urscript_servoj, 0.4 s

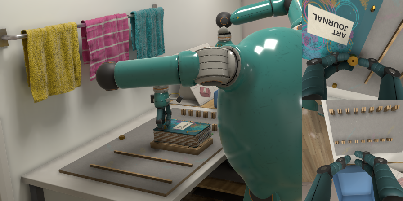R joints 109 74 -98 102 -71 78 -154, 457 -266 226, 0 1 -100, 94 34 0, 8, tips 0 -13 145, 12 13 147, -12 12 146. L joints 78 56 -73 115 -98 84 -158, 392 149 93, 0 1 -100, -60 80 0, 17, tips 0 20 130, 12 -14 131, -12 -14 131. Torso joints 484. Base. Camera -927 1153 655, 78 -57 -26, -60 -80 -7
servoj([1.9072, 1.2979, -1.7029, 1.7885, -1.2404, 1.3638, -2.6891]) # right
rq_move(238) # right
set_thumb([0.000, -0.013, 0.145]) # right
set_index([0.012, 0.013, 0.147]) # right
set_middle([-0.012, 0.012, 0.146]) # right
servoj([1.3622, 0.9841, -1.2775, 2.0119, -1.7019, 1.4646, -2.7597]) # left
rq_move(221) # left
set_thumb([0.000, 0.020, 0.130]) # left
set_index([0.012, -0.014, 0.131]) # left
set_middle([-0.012, -0.014, 0.131]) # left
set_torso([0.484])
set_base([0.000, 0.000, 0.0000])

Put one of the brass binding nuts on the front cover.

servoj([1.9062, 1.2972, -1.7032, 1.7881, -1.2404, 1.3634, -2.6893]) # right
rq_move(237) # right
set_thumb([0.000, -0.014, 0.145]) # right
set_index([0.012, 0.012, 0.147]) # right
set_middle([-0.012, 0.012, 0.147]) # right
servoj([1.3250, 0.9726, -1.2284, 2.0088, -1.7162, 1.5025, -1.8390]) # left
rq_move(193) # left
set_thumb([0.000, 0.026, 0.130]) # left
set_index([0.012, -0.023, 0.131]) # left
set_middle([-0.012, -0.022, 0.131]) # left
set_base([0.000, 0.000, -0.0002])
